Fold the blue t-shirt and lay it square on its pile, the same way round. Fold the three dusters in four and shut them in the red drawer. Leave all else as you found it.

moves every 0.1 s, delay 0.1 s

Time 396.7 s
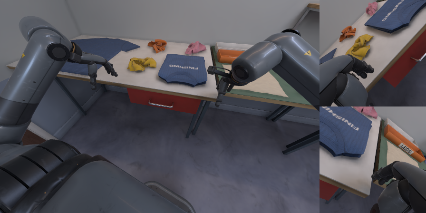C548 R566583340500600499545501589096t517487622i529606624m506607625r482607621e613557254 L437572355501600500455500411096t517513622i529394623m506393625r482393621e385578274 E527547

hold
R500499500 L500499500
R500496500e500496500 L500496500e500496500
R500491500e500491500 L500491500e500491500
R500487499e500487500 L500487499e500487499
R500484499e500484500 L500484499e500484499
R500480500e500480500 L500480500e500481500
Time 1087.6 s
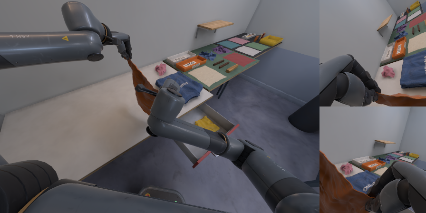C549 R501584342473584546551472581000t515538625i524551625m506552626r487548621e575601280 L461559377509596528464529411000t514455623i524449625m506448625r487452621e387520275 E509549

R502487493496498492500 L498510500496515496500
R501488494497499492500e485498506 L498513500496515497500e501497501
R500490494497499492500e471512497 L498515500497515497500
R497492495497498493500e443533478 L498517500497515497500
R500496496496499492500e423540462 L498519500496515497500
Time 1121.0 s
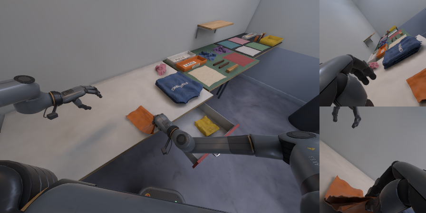C549 R491635335464581546452442565000t515538624i524551625m506551625r487547621e602579279 L410606349525591534446542428063t517493623i527413625m506413624r484413621e377531240 E509549

R491464513492502493500
R494464511492503494500
R496465509493503495500
R498465509493503496500e492456511
R499464508493502496500
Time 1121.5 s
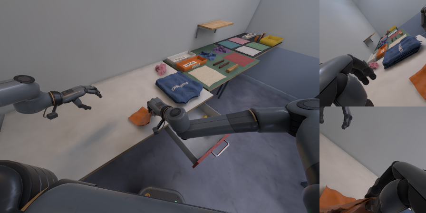C549 R488616342476590535449457575000t515538624i524551625m506551625r487547621e597558290 L410606349525591534446542428063t517493623i527413625m506413624r484413621e377531240 E509549

R500464506493502496500
R502464504494503496500
R509463501494503496500
R517463497494502496500e505454485
R524467494494502496500e510458479
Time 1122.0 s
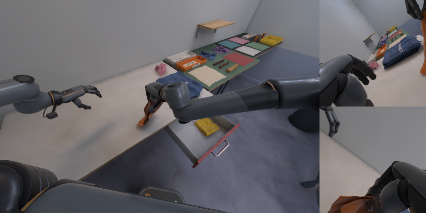C549 R489596345484596525450470581000t515538624i524551625m506551625r487547621e595535290 L410606349525591534446542428063t517493623i527413625m506413624r484413621e378531240 E509549

R530474492494502496500
R534487491495502497500
R536496491497501498500
R538501491
R541502490499500499500
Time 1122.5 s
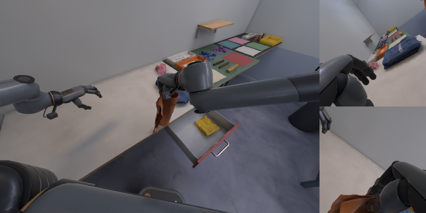C549 R505586340490598517451480585000t515538624i524551625m506551626r487547621e604521277 L410606349525591534446542428063t517493623i527413625m506413624r484413621e377531240 E509549

R542503490498500499500e524498464
R542504491e520497463
R543505494498501499500
R544509495498502498500
R545512497498502498500
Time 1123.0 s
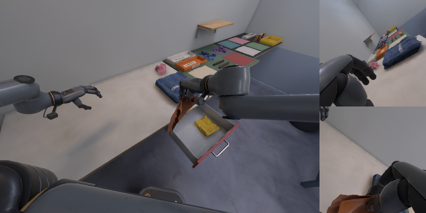C549 R528588336491598515451483586000t515538624i524551625m506551626r487547621e617522258 L410606349525591534446542428063t517493623i527413625m506413624r484413621e377531240 E509549

R545516497498502499500
R540518497499503499500
R533520495499503499500
R525521493498501499500
R519523491498500499500
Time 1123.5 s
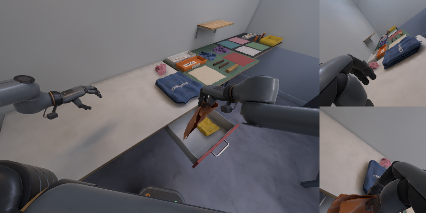C549 R550596334493599513455486588000t515538624i524551625m506551626r487547621e623526242 L410606349525591534446542428063t517493623i527413625m506413624r484413621e377531240 E509549

R515526490498500499500
R513529490
R511531491499500499500
R508530491498500499500
R504519494
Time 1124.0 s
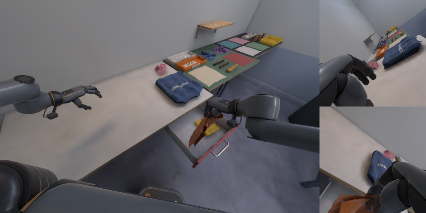C549 R558611328495599510455489588000t515538624i524551625m506551626r487547621e625531238 L410606349525591534446542428063t517493623i527413625m506413624r484413621e377531240 E509549

R501507498
hold
hold
hold
hold
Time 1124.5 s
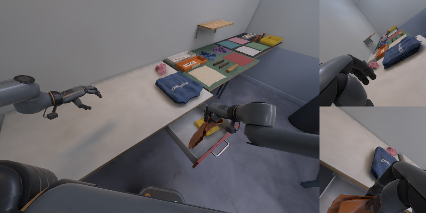C549 R560616327495600508455490589000t515538624i524551625m506551626r487547621e625532238 L410606349525591534446542428063t517493623i527413625m506413624r484413621e377531240 E509549

hold
hold
hold
hold
hold
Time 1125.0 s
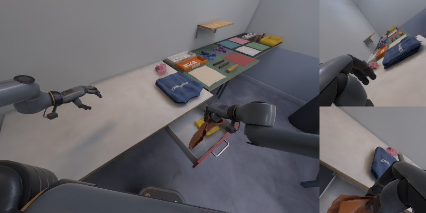C549 R559616327495600508455490589000t515538624i524551625m506551626r487547621e625532238 L410606349525591534446542428063t517493623i527413625m506413624r484413621e377531240 E509549

hold
hold
hold
hold
hold
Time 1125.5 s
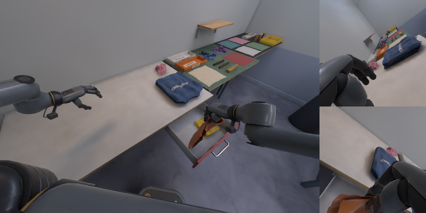C549 R559616327495600508455490589000t515538624i524551625m506551626r487547621e625532238 L410606349525591534446542428063t517493623i527413625m506413624r484413621e377531240 E509549

hold
hold
hold
hold
hold
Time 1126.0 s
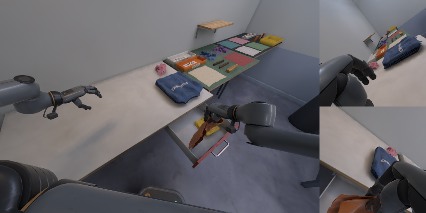C549 R559616327495600508455490589000t515538624i524551625m506551626r487547621e625532238 L410606349525591534446542428063t517493623i527413625m506413624r484413621e377531240 E509549

hold
hold
hold
R503506499
R506512498
R507515498
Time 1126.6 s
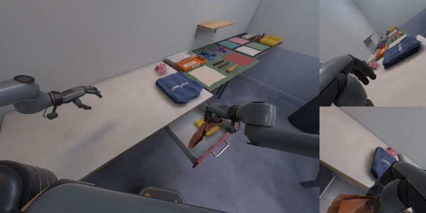C549 R560617327495600509454490588000t515538624i524551625m506551626r487547621e625532238 L410606349525591534446542428063t517493623i527413625m506413624r484413621e377531240 E509549

R505514500
R501513502e500504508
R498513504500499500500e499504512
R494513508501497500500e499506516
R493513511
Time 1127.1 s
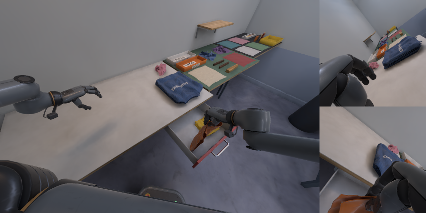C549 R561625327495600509453490588000t515538624i524551625m506551626r487547621e625536243 L410606349525591534446542428063t517493623i527413625m506413624r484413621e377531240 E509549

R493512512500498500500
R493512512500498500500
R491512513501497500500
R490512514501497501500
R490511516501498501500
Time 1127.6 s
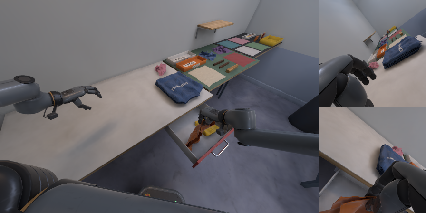C549 R557631333495599509450490586000t515538624i524551625m506551626r487547621e624540252 L410606349525591534446542428063t517493623i527413625m506413624r484413621e377531240 E509549

R489511516501498501500
R489512516502498501500
R489512516502498501500
R489512515
R489512515500499500500
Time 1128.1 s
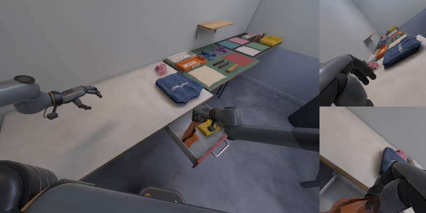C549 R551638342492599511446487583000t515538624i524551625m506551626r487547621e621548261 L410606349525591534446542428063t517493623i527413625m506413624r484413621e377531240 E509549

R490513515500498500500
R490513514
R491514513501498500500
R492515512
R493517510
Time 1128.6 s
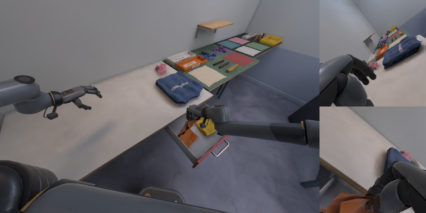C549 R545646351492599511443486581000t515538624i524551625m506551626r487547621e616557271 L410606349525591534446542428063t517493623i527413625m506413624r484413621e377531240 E509549

R493518510500500500500
R494521509
R495520507
R497512504
R499504501
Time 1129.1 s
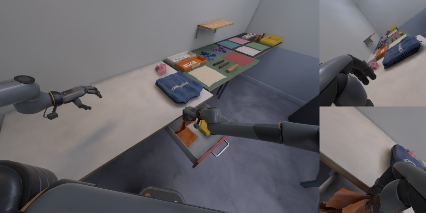C549 R542656355492599511443487581000t515538624i524551625m506551626r487547621e612565274 L410606349525591534446542428063t517493623i527413625m506413624r484413621e377531240 E509549

hold
hold
hold
hold
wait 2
R501501499
